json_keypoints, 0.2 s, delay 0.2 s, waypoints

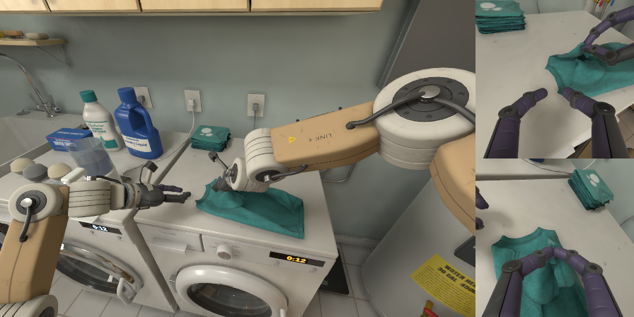R 568 21 88, 71 27 -65, 60 -71 36, 0, tips 0 -8 145, 0 5 144. L 530 144 70, 60 -56 -57, -62 -78 12, 21, tips 0 19 146, 0 -19 147. Base. Head -3 36. Camera 114 -3 491, 81 -4 -58, -5 -100 0
{"right": {"points": [483.1, -11.6, 166.0, 562.1, 27.7, 84.0, 574.1, 13.4, 91.2], "thumb": [0.0, -8.4, 144.5], "index": [0.0, 5.0, 144.1]}, "left": {"points": [458.0, 211.9, 138.5, 517.1, 128.4, 72.5, 542.3, 160.2, 67.5], "thumb": [0.0, 18.9, 146.1], "index": [0.0, -18.5, 146.9]}, "base": [0.0, 0.0, 0.000], "head": [-0.050, 0.621]}

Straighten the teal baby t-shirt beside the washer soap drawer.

{"right": {"points": [470.4, -5.0, 157.0, 550.6, 31.9, 75.1, 562.7, 18.2, 83.2], "thumb": [0.0, 6.8, 136.4], "index": [0.0, -16.5, 132.1]}, "left": {"points": [458.0, 211.9, 138.5, 517.1, 128.4, 72.6, 542.3, 160.1, 67.6], "thumb": [0.0, 19.0, 146.5], "index": [0.0, -18.9, 146.9]}, "base": [0.0, 0.1, -0.001]}
